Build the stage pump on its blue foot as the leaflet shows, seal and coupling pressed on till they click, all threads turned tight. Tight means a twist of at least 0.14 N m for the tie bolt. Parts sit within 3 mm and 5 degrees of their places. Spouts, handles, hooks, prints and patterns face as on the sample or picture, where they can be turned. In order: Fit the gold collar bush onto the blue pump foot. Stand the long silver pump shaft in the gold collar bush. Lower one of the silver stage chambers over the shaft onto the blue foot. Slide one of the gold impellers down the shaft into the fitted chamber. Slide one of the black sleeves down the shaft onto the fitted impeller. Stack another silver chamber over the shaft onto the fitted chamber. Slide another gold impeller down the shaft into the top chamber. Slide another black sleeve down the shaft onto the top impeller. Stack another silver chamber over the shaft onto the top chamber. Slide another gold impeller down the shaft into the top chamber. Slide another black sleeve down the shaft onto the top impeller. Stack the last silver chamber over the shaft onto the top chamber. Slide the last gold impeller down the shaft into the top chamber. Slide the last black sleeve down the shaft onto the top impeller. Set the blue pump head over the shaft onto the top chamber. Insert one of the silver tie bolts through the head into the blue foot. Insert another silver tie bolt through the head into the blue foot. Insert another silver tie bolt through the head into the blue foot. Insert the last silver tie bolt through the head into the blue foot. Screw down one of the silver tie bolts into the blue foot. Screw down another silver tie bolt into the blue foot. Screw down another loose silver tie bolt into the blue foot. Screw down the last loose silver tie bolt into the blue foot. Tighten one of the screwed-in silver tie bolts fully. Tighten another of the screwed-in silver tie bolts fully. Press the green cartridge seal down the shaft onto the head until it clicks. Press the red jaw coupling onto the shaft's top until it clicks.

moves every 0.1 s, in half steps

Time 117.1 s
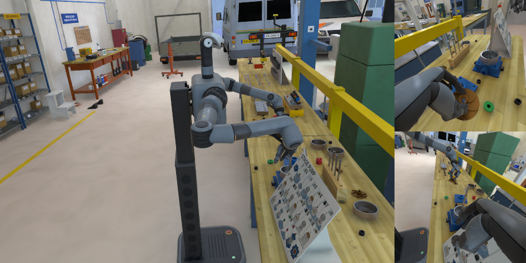C522 R582663548466590526561501579024t517527624i525567624m506567625r487540566e498612514 L619687680465590475430492571008t516471623i525438624m506455564r486457557e546624757

L503450399498494499500
L504448401498494499500
L502448400500494500500
L503448399500494500500
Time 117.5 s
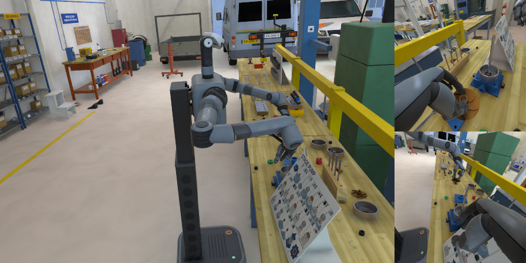C522 R582663548466590526561501579024t517527624i525567624m506567625r487540566e498612514 L619676658466590473427493568008t517471623i525438624m506455564r486457556e555625751

L503448399500494500500
L504448401500494500500e554498452
L504448401500494500500
L504448401498494499500
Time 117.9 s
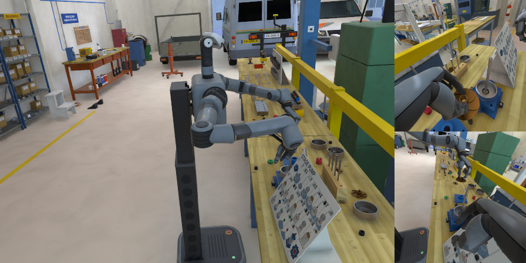C522 R582663548466590526561501579024t517527624i525567624m506567625r487540566e498612514 L620665636467590472424492565008t517471623i525438624m506455564r486457556e567625741

L502450400498494499500
L502452405500494500500
L503464418500494500500
L502480435
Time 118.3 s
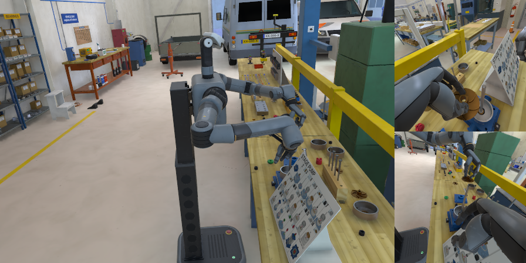C522 R582663548466590526561501579024t517527624i525567624m506567625r487540566e498612514 L621656616468590471422492562008t517471623i525438624m506455564r486457556e577624726

L500494461498496499500
L499500482
L500502496
hold
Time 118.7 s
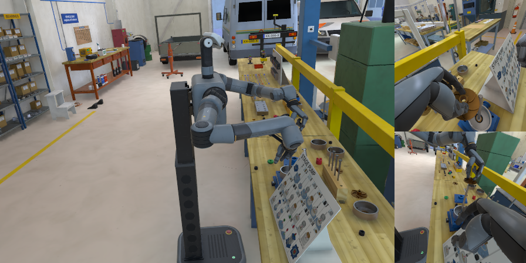C522 R582663548466590526561501579024t517527624i525567624m506567625r487540566e498612514 L621655610469590469421493560008t517471623i525438624m506455564r486457556e578625722

hold
L500500500
hold
L497500497
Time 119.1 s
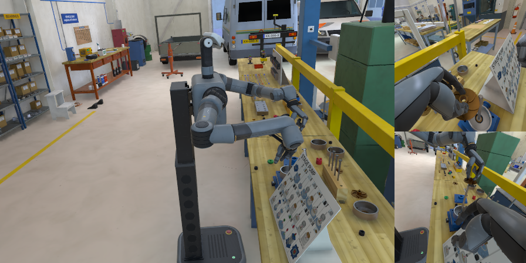C522 R582663548466590526561501579024t517527624i525567624m506567625r487540566e498612514 L621655610469590469420493560008t517471623i525438624m506455564r486457556e578625722

L491500492502500501500
L485500480
L480502471
L479502469501500503500
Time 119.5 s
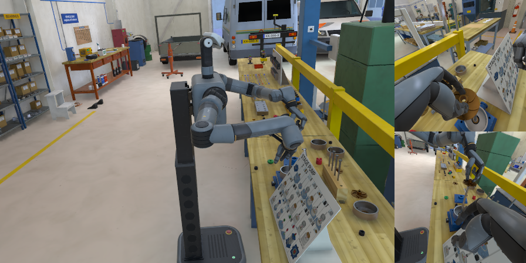C522 R582663548466590526561501579024t517527624i525567624m506567625r487540566e498612514 L618656606468590470421492560008t517471623i525438624m506455564r486457556e579625719

L477502468
L483504475
L486508483e505498489
L492510492501500503500t501492498i500506499
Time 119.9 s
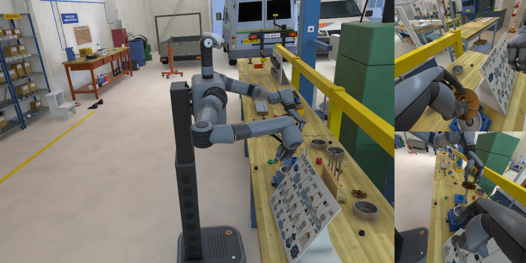C522 R582663548466590526561501579024t517527624i525567624m506567625r487540566e498612514 L614657600467590471421491560008t517471623i525438624m506455564r486457556e580626715

L498512499
L500510500500500500500
L500506500
hold
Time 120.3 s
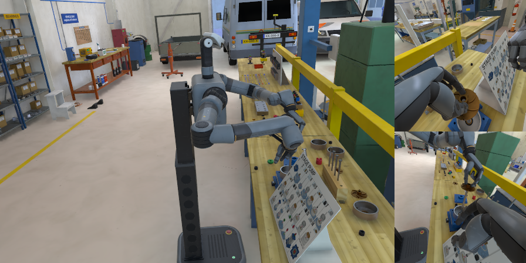C522 R582663548466590526561501579024t517527624i525567624m506567625r487540566e498613514 L614659600467590471421490560007t517470623i525437625m506455564r486457556e580626715

hold
hold
L499510502
L499524502
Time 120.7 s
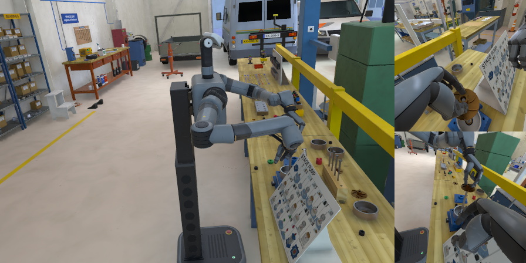C522 R582663548466590526561501579024t517527624i525567624m506567625r487540566e498613514 L614661601467590471421490560007t517470623i525437625m506455564r486457556e580627715

L500546500
L500562500
L498574499
L500576500
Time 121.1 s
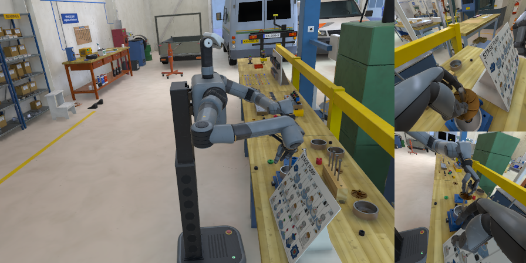C522 R582663548466590526561501579024t517527624i525567624m506567625r487540566e498613514 L614675600467590471421490560007t517470623i525437625m506455564r486457556e578632714

L499578502
L500578500
L498578499
L498578499e485526489
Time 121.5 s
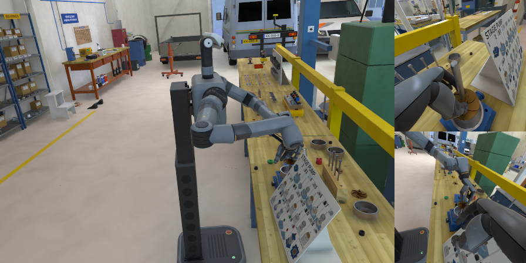C522 R582663548466590526561501579024t517527624i525567624m506567625r487540566e498613514 L614692600466590471421490560007t517470623i525437625m506455564r486457556e574640712

L500576500e486524487
L499574502e486524487
L499564502
L500550500
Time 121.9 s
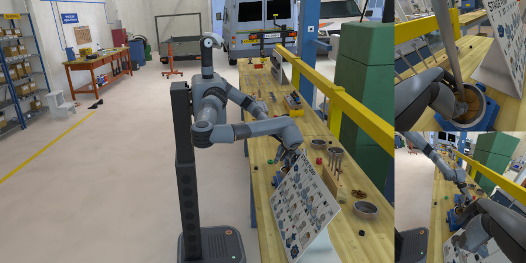C522 R582663548466590526561501579024t517527624i525567624m506567625r487540566e498612514 L614707600467590471421490560007t517470623i525437625m506455564r486457556e571644710

L500536500
L499522502
L500512500t502494499i499508498
L500508500
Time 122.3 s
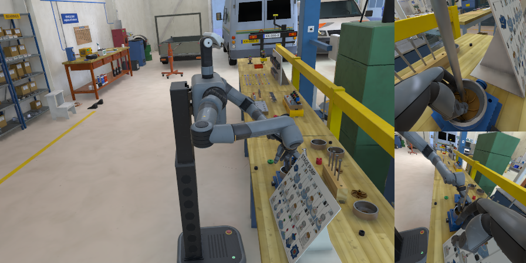C522 R582663548466590526561501579024t517527624i525567624m506567625r487540566e498612514 L614710600467590471421491560007t517470623i525438625m506455564r486457555e570646708

hold
hold
Lt502494498i500505498
Lt501498500i500502500
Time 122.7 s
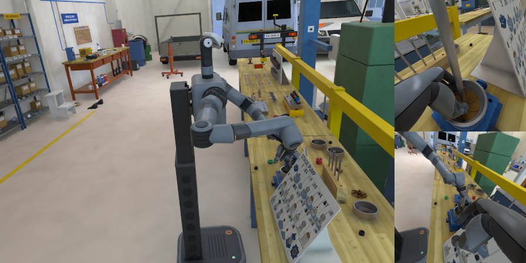C522 R582663548466590526561501579024t517527624i525567624m506567625r487540566e498612514 L614711600468590471421491560008t517471623i525438625m506455564r486457555e570647708

Lt500501500i500499500
Lt500501500i500499500
Lt500502500i500498500
Lt500502500i500497500
Lt500504500i500496500
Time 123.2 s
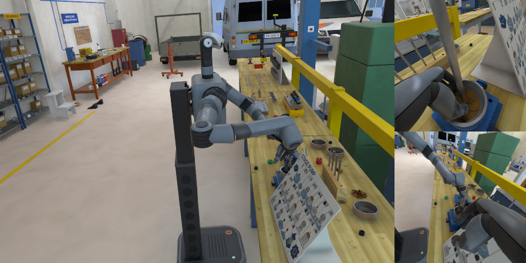C522 R582663548466590526561500579024t517527624i525567624m506567625r487540566e498612514 L614711600468590471421491560011t517473624i525435625m506455564r486457555e570647708

Lt500503500
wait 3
L497504501
L497500501
L499484502
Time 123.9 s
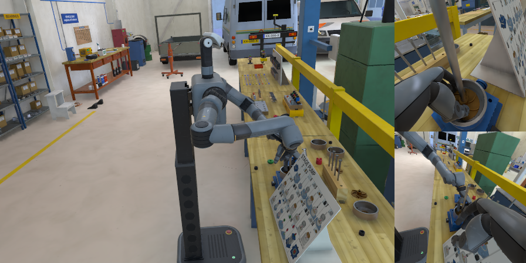C522 R582663548466590526561501579024t517527624i525567624m506567625r487540566e498612514 L614711600468590471421491560016t516476624i525432625m506455564r486457556e570647708

L501466503
L510448513i500499500m500501503r500501502
L518440528m500501506r500501505
L529436543m500502507r500501505
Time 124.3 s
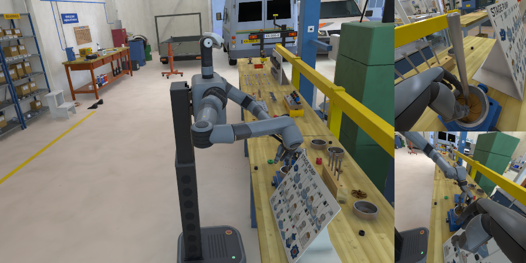C522 R582663548466590526561500579024t517527624i525567624m506567625r487540566e498612514 L616701603467590471421490560016t517476624i525431625m506456566r487458558e572643712

L536442553m500500507r500501505
L533456545i500501500m500500505r500501505
L520474529r500501505e509474519
L510488513m500500502r500501504
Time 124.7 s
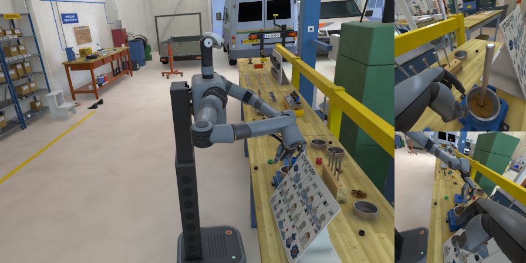C522 R582663548466590526561501579024t517527624i525567624m506567625r487540566e498612514 L622691612467590471421490560015t517476624i525432625m506456574r487459564e574636719

hold
hold
hold
L492506508500504500500t500501500i500498500
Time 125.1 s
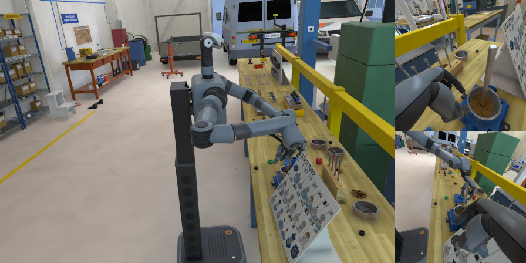C522 R582663548466590526561500579024t517527624i525567624m506567625r487540566e498612514 L623691613467590471421490560015t517476624i525432625m506456575r487460567e574635720

L484512517500508500500
L468524532500512500500
L455536548498518499500
L440546561498524499500
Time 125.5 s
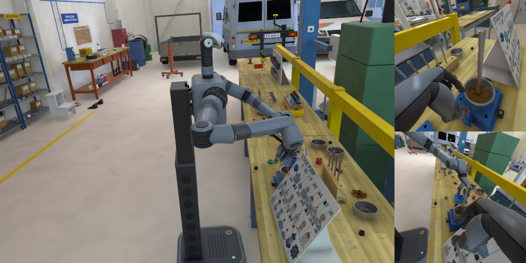C522 R582663548466590526561500579024t517527624i525567624m506567625r487540566e498612514 L616696619465590474427491567017t516477624i526430625m506456575r487460567e571636726

L435550570498526499500
L432554571500528500500
L432554571500528500500
L430552570500528500500
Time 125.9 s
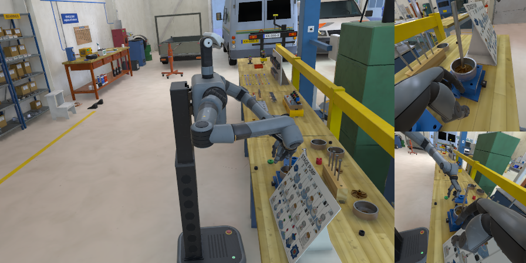C522 R582663548466590526561501579024t517527624i525567624m506567625r487540566e498612514 L602707634461590481441492581017t516477624i526430625m506456575r487460567e563636737

L433552569500528500500
L438548562500526500500
L448540554498522499500e481490524
L463528539500516500500e488492517
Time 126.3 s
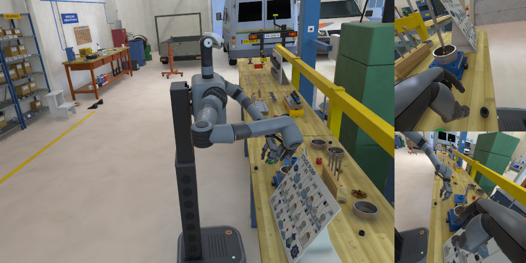C522 R582663548466590526561500579024t517527624i525567624m506567625r487540566e498612514 L588717648459590488457493590017t516477624i526430625m506456575r487460567e557634745

L479518523499510502500
L489508510499506502500
hold
hold
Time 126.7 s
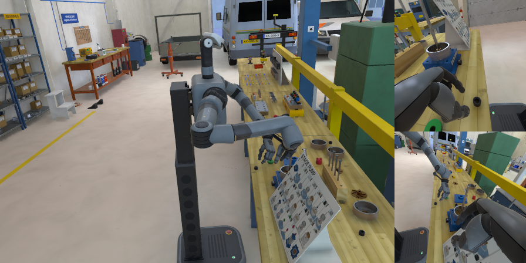C522 R582663548466590526561501579024t517527624i525567624m506567625r487540566e498613514 L585720651458590489462493592017t516477624i526430625m506456575r487460567e556634746

hold
L495504498
L487508494
L475514491
L466518487
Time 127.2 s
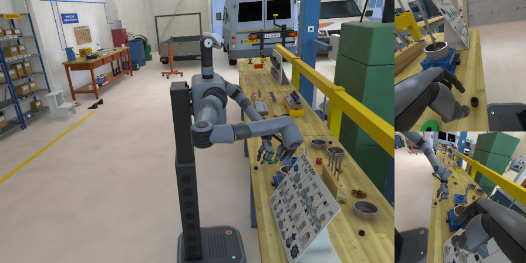C522 R582663548466590526561501579024t517527624i525567624m506567625r487540566e498613514 L583721650458590490462493592017t516477624i526430625m506456575r487460567e555635746

L468522488
L475524491501498498500
L486526496
L495524498500500500500t501496500i500504500
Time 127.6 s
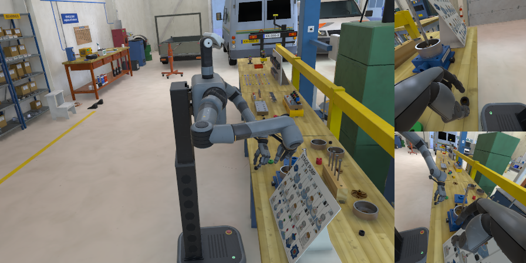C522 R582663548466590526561501579024t517527624i525567624m506567625r487540566e498613514 L577726648458590490461493592017t516477624i526430625m506456575r487460567e553639745

L500518500t500494500i499506500
L500512500i499507500
Lt500495500i499507500
Lt500496500i499507500
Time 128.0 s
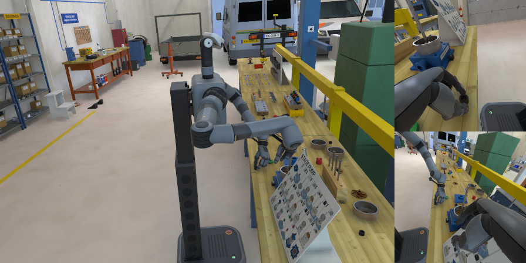C522 R582663548466590526561501579024t517527624i525567624m506567625r487540566e498613514 L577729648458590490462493592008t517472624i525437626m506456575r487460567e553640744

Lt501498500i500504499
Lt501494498i500507497m500500498r500500498
Lt501492497i499508496m500500497r500500497
hold
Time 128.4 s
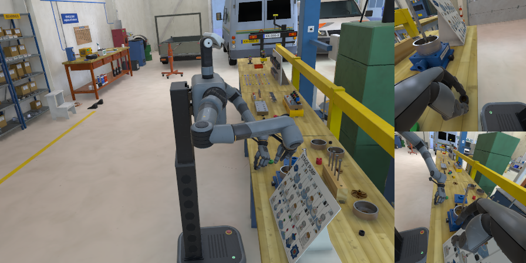C522 R582663548466590526561501579024t517527624i525567624m506567625r487540566e498613514 L577729648458590490462493592007t516471623i525439625m506456573r487460565e553640744

Lt501490498i499509498m500500497r500500497
L500498500t502490498m500500497r500500497
L500494500m500500497
L500486500t502492498m500500497r500500497
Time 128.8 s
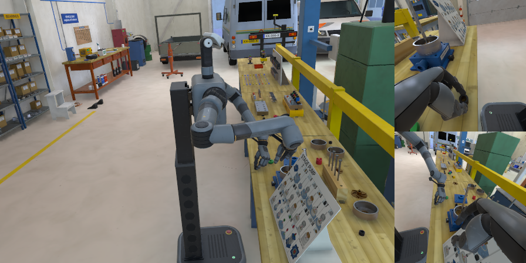C522 R582663548466590526561501579024t517527624i525567624m506567625r487540566e498613514 L577729648458590490462493592006t515470623i525439626m506456569r487460561e553640744

L500476500
L500466500i499510497m500500497r500500497
L499458502
L500464500m500500497r500499498
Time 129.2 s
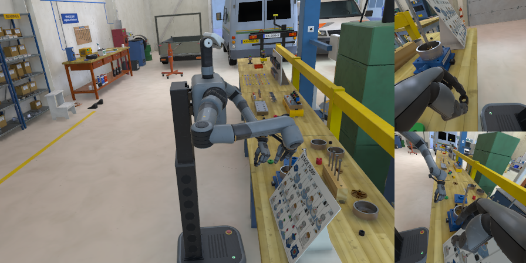C522 R582663548466590526561501579024t517527624i525567624m506567625r487540566e498613514 L577722648458590490461493592007t515471623i525439626m506456566r487460558e553637747

L500476500
L500488500
Lt503491498i499509497m500499499r500499499
hold
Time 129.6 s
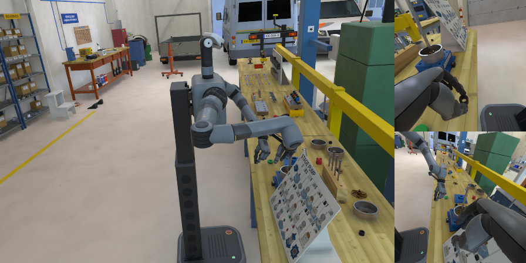C522 R582663548466590526561501579024t517527624i525567624m506567625r487540566e498613514 L577719648458590490462493592007t515471623i525439626m506456564r487459557e553635748

hold
L504492495500498500500
L511480490500494500500
L521462477500488500500
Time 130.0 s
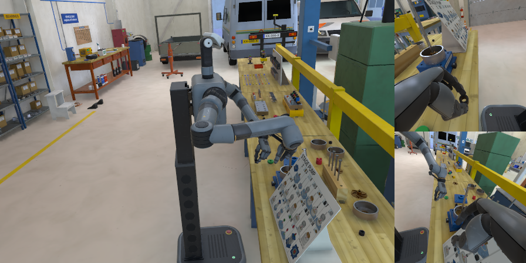C522 R582663548466590526561501579024t517527624i525567624m506567625r487540566e498613514 L578717647458590489460493591007t516471623i525439625m506455564r487458557e553635748

L532448468500482500500
L539434460500476500500
L544424454500474500500e516494489
L546420450500472500500e520496485
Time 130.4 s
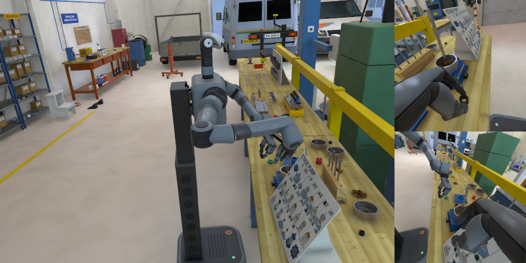C522 R582663548466590526561501579024t517527624i525567624m506567625r487540566e498612514 L587703639461590482446493584007t516471623i525439625m506455564r487458557e555634746

L545422452500472500500
L545422452498472499500
L547420453498474499500
L547420453500474500500
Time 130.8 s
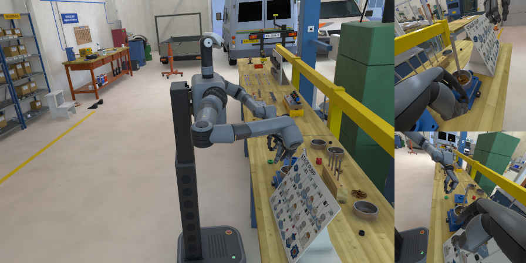C522 R582663548466590526561501579024t517527624i525567624m506567625r487540566e498612514 L597686628465590474430493571007t516471623i525439625m506455564r487458557e560635741

L545422452500472500500
L545422452500472500500
L545422452500472500500
L545422452500474500500e543482451
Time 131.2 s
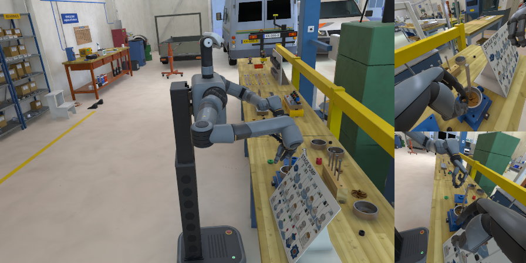C522 R582663548466590526561501579024t517527624i525567624m506567625r487540566e498612514 L607669618471590468417493555007t516471623i525439625m506455564r487458557e568634732

L542428453500474500500e542480449
L537444460499478497500e533484454
L529462469499482497500
L517482481500488500500
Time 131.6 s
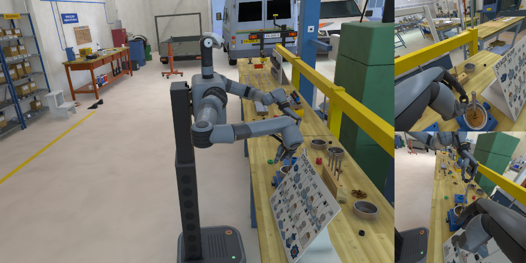C522 R582663548466590526561501579024t517527624i525567624m506567625r487540566e498612514 L615657609477590463409493540007t516471623i525439625m506455564r487458557e576630722

L508498492
L503504499500498500500
hold
hold
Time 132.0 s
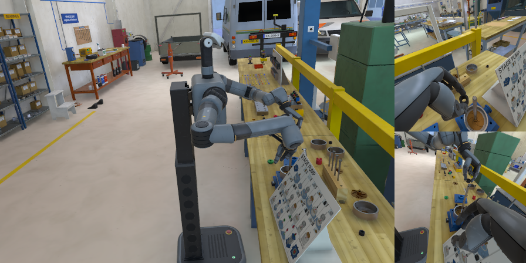C522 R582663548466590526561501579024t517527624i525567624m506567625r487540566e498612514 L616656608478590463408493538007t516471623i525439625m506455564r487458557e577630721

hold
L498500495
L497502488
L494502478501500503500
L491504470502500505500
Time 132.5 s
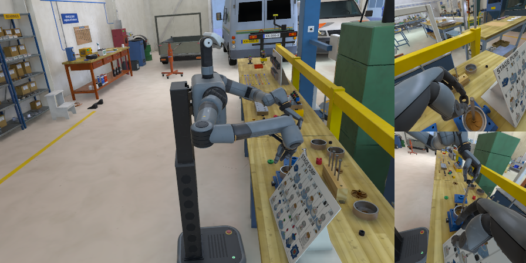C522 R582663548466590526561501579024t517527624i525567624m506567625r487540566e498612514 L615657605477590463408492538007t516471623i525439625m506455564r487458557e577631718

L492506473
L494510480501500503500
L498512490
L498512499
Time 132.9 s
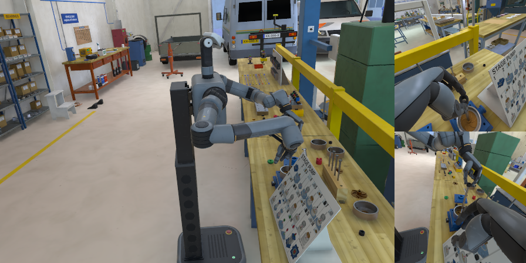C522 R582663548466590526561500579024t517527624i525567624m506567625r487540566e498612514 L614659600475590464408489538007t516471623i525439625m506455564r487458557e578631714

L499510502
hold
L500502500
hold
